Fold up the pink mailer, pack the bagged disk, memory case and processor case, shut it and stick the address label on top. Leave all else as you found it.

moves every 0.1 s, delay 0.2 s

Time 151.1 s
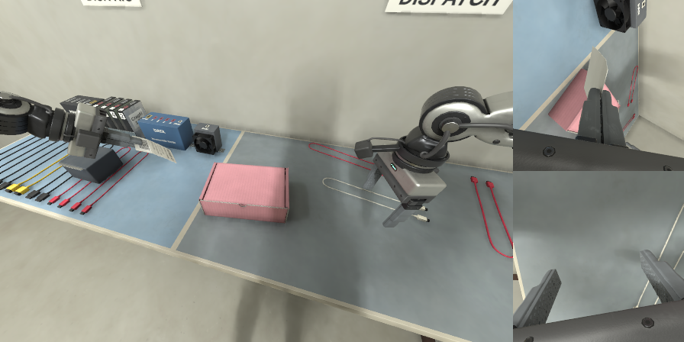C545 R567585309500600500499500600090e621515264 L426573348568562539554422531000e376523259 E500545

L557499491500517500500e516492527
L557499491500516500500
L556499492500516500500
L556500491500517500500
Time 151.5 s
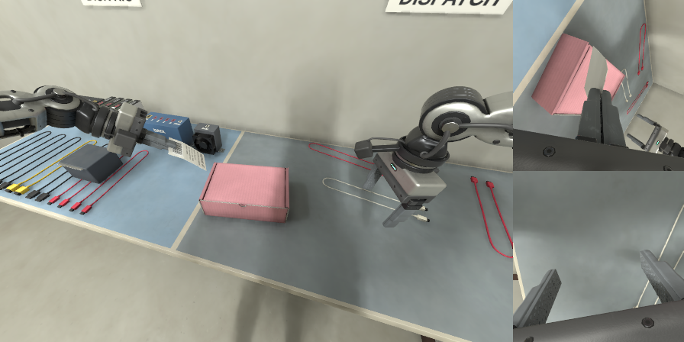C545 R567585309500600500499500600090e621515264 L448573345575562523559422518000e381521267 E500545

L556500492500517500500
L554500492500516500500
L544500493500513499500
L531499494500509499500
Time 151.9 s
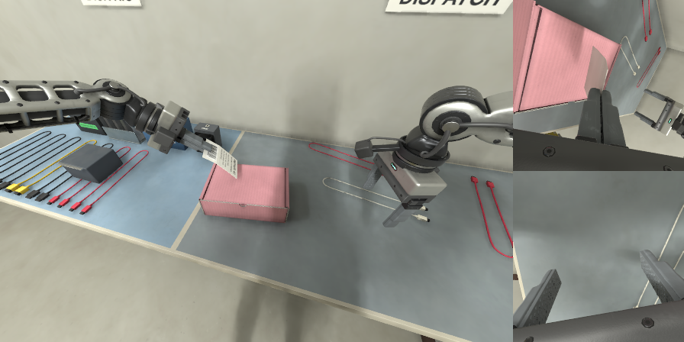C545 R567585309500600500499500600090e621515264 L472573342578562504562422503000e391520281 E500545

L516499497500504499500
hold
L500500500500500500500
hold
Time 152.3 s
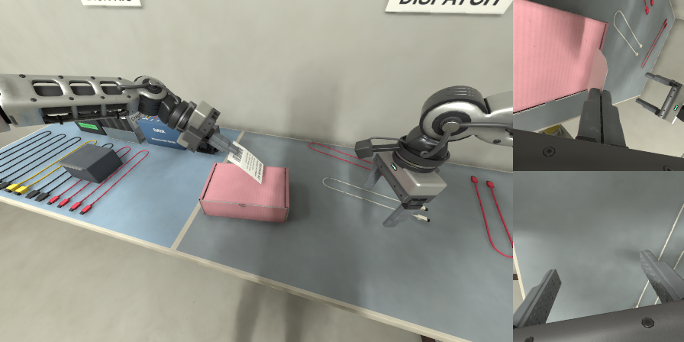C545 R567585309500600500499500600090e621515264 L486573339578562493561421494000e399521289 E500545

L500502501
L499508501
L499516500
L499522500e502507502
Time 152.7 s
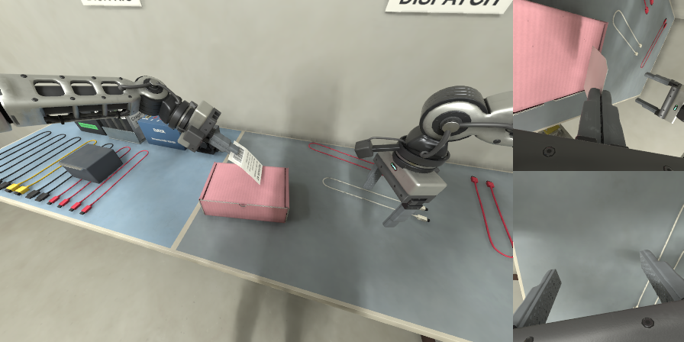C545 R567585309500600500499500600090e621515264 L486573340578562493561421494000e400521289 E500545

L499524500
L495523500
L489521501
L486520502
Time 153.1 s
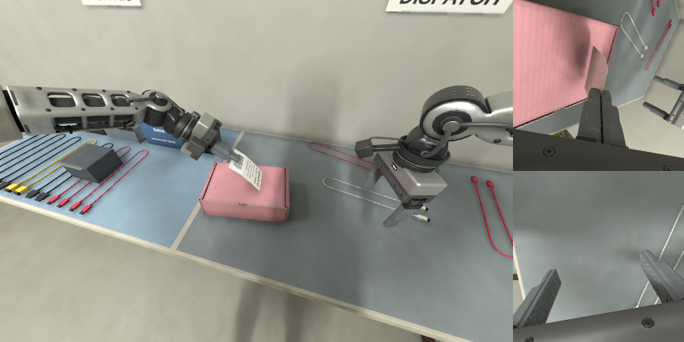C545 R567585309500600500499500600090e621515264 L486581340578562493561421494000e400524290 E500545

L488520502
L492520501
L494518500
L497512500
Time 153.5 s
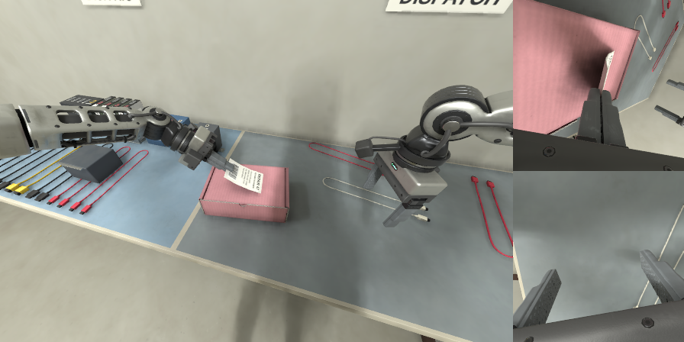C545 R567585309500600500499500600090e621515264 L481590340578562493561421494000e399530289 E500545

L499506501
L500503501
L500501500500500500513
L500500500
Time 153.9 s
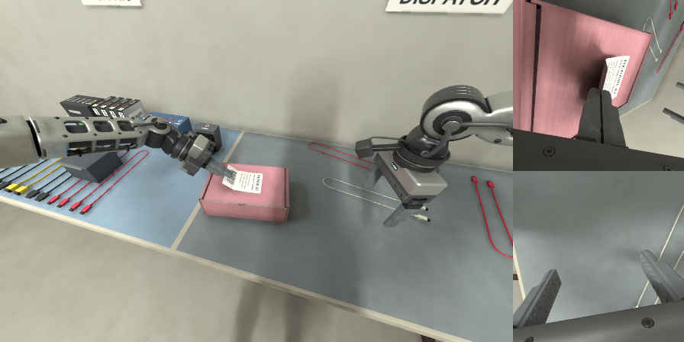C545 R567585309500600500499500600090e621515264 L480595340578562492561421494000e399533289 E500545

hold
hold
L499500500
L496499500
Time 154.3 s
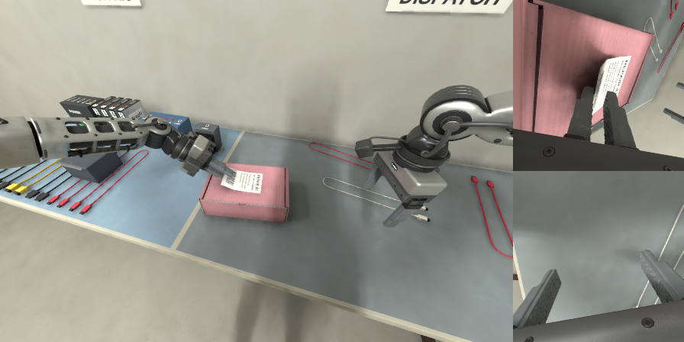C545 R567585309500600500499500600090e621515264 L479596340578562492561421494013e399533289 E500545

L492498501500500501503
L486494502501500505500
L484491502501500510511
L495489500502500518500
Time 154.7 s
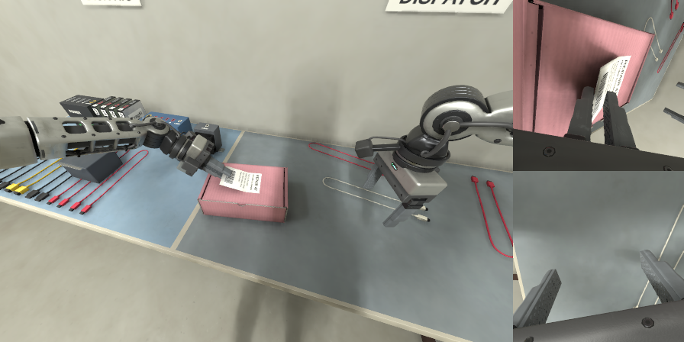C545 R567585309500600500499500600090e621515264 L477595340578563493562422494016e398531288 E500545

L509489499503500526512
L520491498503500533500
L526495497503500536508e561451521
L532502497504500535500e569469520
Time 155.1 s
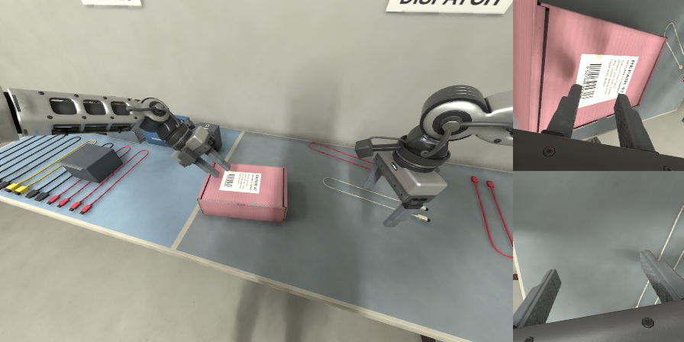C545 R567585309500600500499500600090e621515264 L477591340556583495583444492039e408514293 E500545

L535509497504500530503e573485517
L531518497503500523500e562503513
L522523497502500517500e546513509
L511522498501499509500
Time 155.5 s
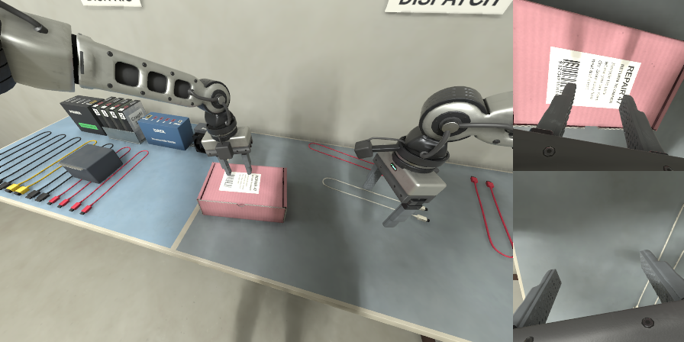C545 R567585309500600500499500600090e621515264 L489592339516599498598484490050e430506299 E500545

L504516499
L500509500
hold
L498497500
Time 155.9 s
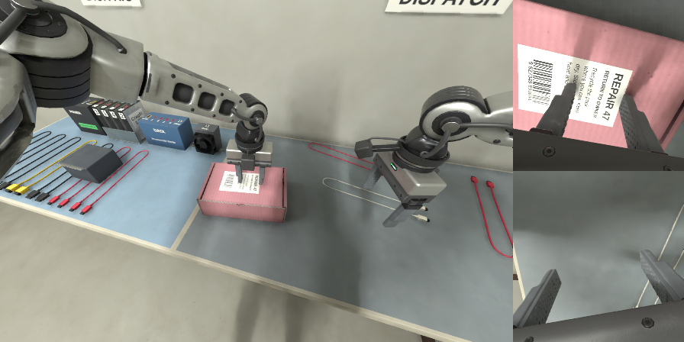C545 R567585309500600500499500600090e621515264 L495600339499600500600501491049e443511302 E500545

L496491500
L490491501
L485497501e484500499
L488506501e487507501
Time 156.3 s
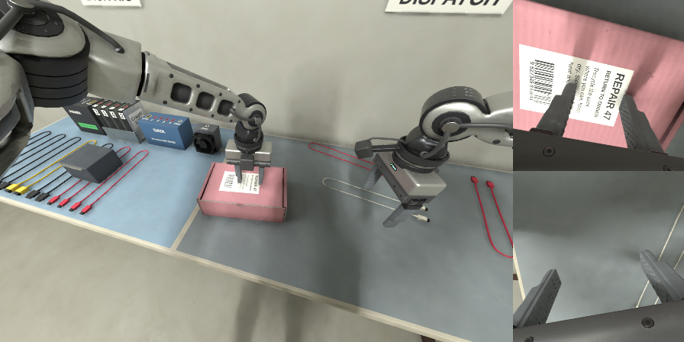C545 R567585309500600500499500600090e621515264 L494599339500600500600500491050e442510302 E500545

L496511500e494512503
L500509500
L500503500
L499497501
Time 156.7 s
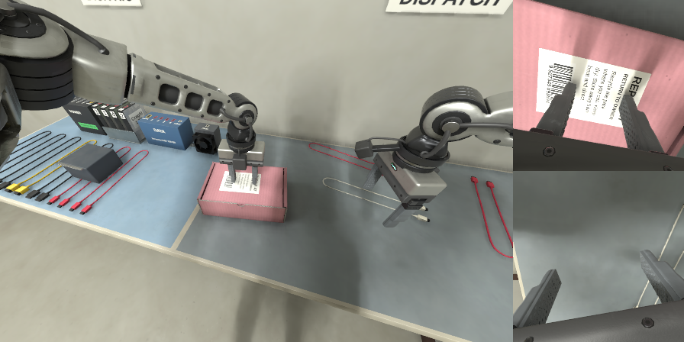C545 R567585309500600500499500600090e621515264 L490601339500600500600500491049e437513302 E500545

L496491501
L490491501
L485497501
L488506501
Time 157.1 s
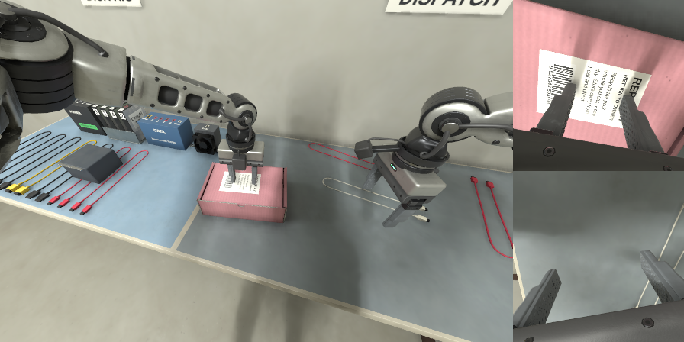C545 R567585309500600500499500600090e621515264 L489599339500600500600500491050e436512302 E500545

L495511501
L500509500
L501504500
hold
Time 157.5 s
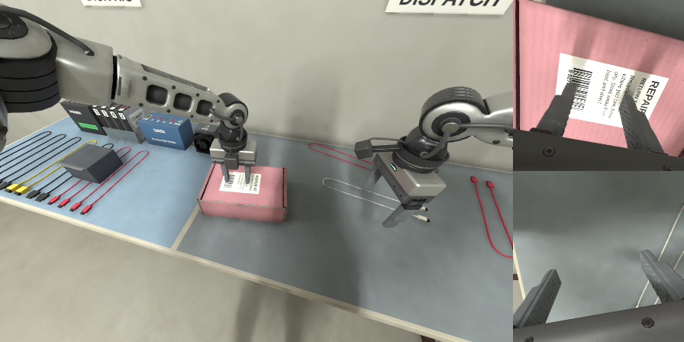C545 R567585309500600500499500600090e621515264 L485601340500600500600500491050e433512302 E500545

hold
L499497500
L498489500499501500506
L496476501
L493468500500500500510
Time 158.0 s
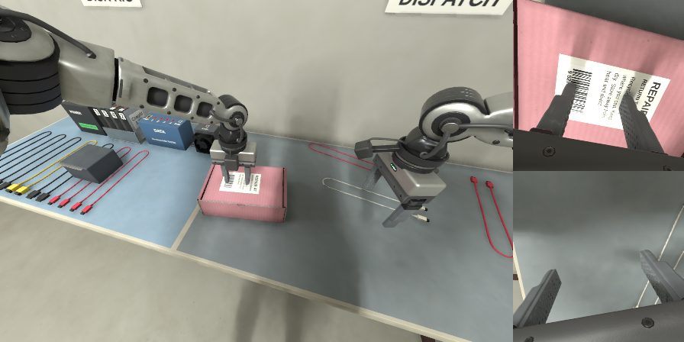C545 R567585309500600500499500600090e621515264 L484600340500600500600500491050e433512302 E500545

L484465498
L475467495500500500507
L464474493
L458483491500500500507
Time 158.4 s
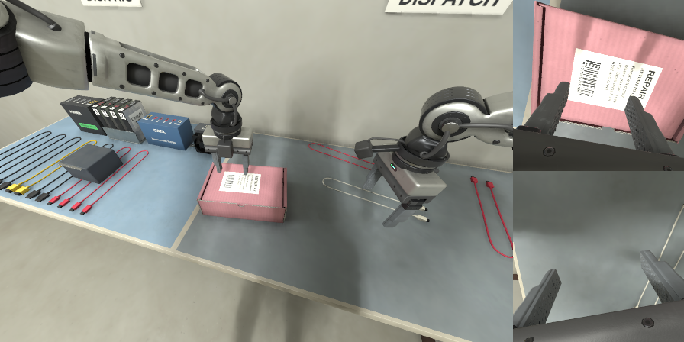C545 R567585309500600500499500600090e621515264 L479587339500600500600500490070e425503297 E500545

L455488490
L456489490499500500503e462500480
L464491492e468503482
L474494494
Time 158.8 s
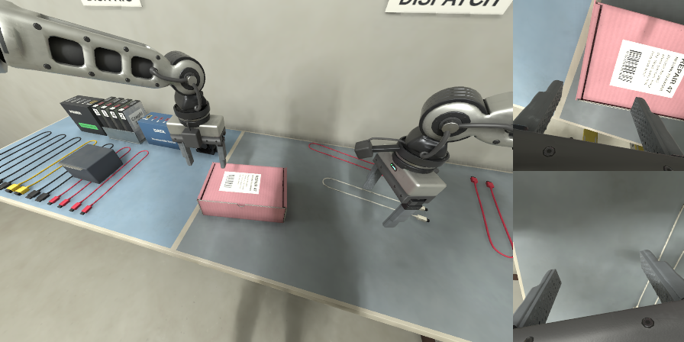C545 R567585309500600500499500600090e621515264 L464580336500600501600500490077e413500291 E500545

L487497497500500501500
L496499499
hold
hold
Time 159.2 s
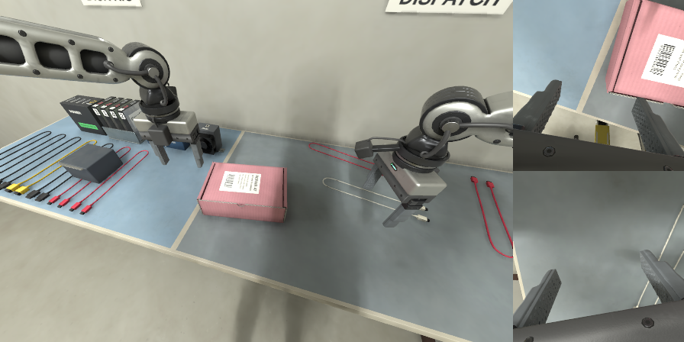C545 R567585309500600500499500600090e621515264 L453577333500600500599500490080e403501285 E500545

hold
hold
hold
hold
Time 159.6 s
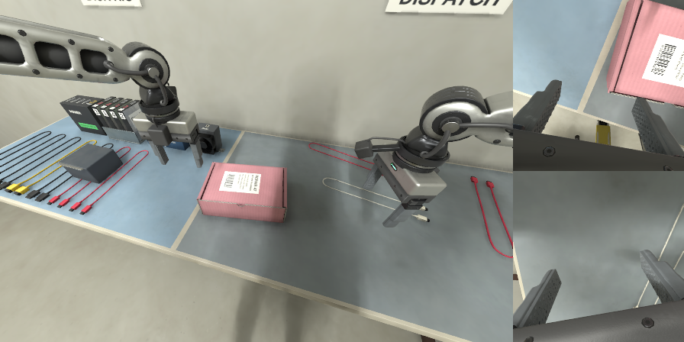C545 R567585309500600500499500600090e621515264 L452577333500600500599500490080e403501285 E500545

hold
hold
hold
hold
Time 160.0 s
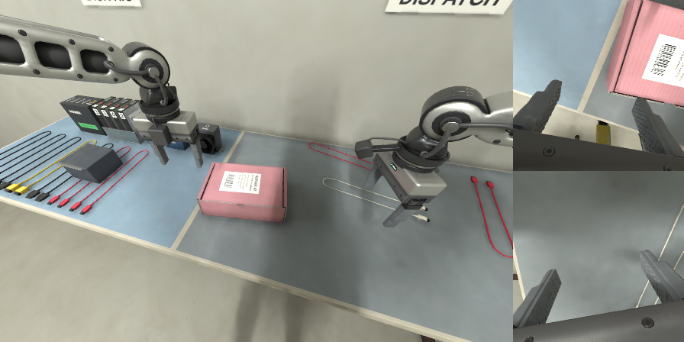C545 R567585309500600500499500600090e621515264 L452577333500600500599500490080e403501285 E500545

done
